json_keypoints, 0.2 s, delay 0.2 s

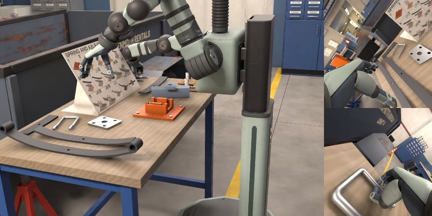R 621 -440 799, 1 0 -100, -2 -100 0, 0, tips 15 31 90, 15 49 91, 5 37 57, -8 34 52. L 370 423 1057, 0 0 -100, -100 0 0, 81, tips 13 10 103, 18 -89 104, 3 -89 105, -11 -90 102. Base. Camera -268 1532 1388, 33 -88 -34, -94 -34 -3
{"right": {"points": [620.4, -439.7, 918.7, 621.3, -430.2, 798.6, 620.8, -450.2, 798.7], "thumb": [15.1, 30.6, 89.8], "index": [15.3, 48.6, 91.0], "middle": [5.4, 36.7, 57.5], "ring": [-8.4, 33.8, 51.9]}, "left": {"points": [370.3, 423.1, 1177.4, 319.7, 423.0, 1057.5, 420.3, 423.0, 1057.3], "thumb": [12.6, 10.3, 103.3], "index": [17.7, -89.0, 104.3], "middle": [3.3, -89.5, 105.3], "ring": [-10.5, -90.1, 102.1]}, "base": [0.0, 0.0, 0.000]}

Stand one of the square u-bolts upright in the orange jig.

{"right": {"points": [620.4, -440.4, 934.9, 621.5, -430.5, 814.8, 621.0, -451.0, 814.9], "thumb": [17.8, 47.5, 79.0], "index": [19.2, 32.6, 80.0], "middle": [5.4, 36.7, 54.8], "ring": [-8.4, 33.8, 49.5]}, "left": {"points": [370.2, 423.0, 1177.4, 319.8, 422.9, 1057.5, 420.4, 422.9, 1057.4]}}
